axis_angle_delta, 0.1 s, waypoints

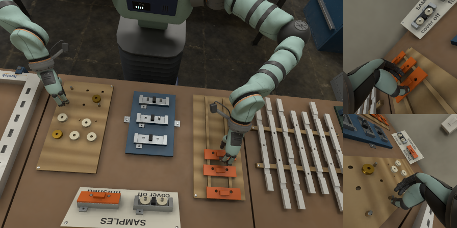R 485 -265 45, 1 1 -100, 92 39 1, 16, tips 13 25 104, 20 53 105, 6 53 105. L 634 281 50, 0 -1 -100, -100 -3 0, 26, tips 12 -20 104, 20 -58 105, 5 -59 106. Camera 816 52 677, -44 8 -90, -5 99 11

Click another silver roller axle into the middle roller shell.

right position: 0.0 0.0 -0.3; thumb: 0.0 0.2 0.0; index: 0.0 -0.2 0.0; middle: 0.0 -0.2 0.0
left position: 0.0 0.0 0.0; rotation: -0.42 0.63 -0.65 0.6; gripper: 2.6; thumb: 0.0 0.0 0.0; index: 0.0 0.0 0.0; middle: 0.0 0.0 0.0
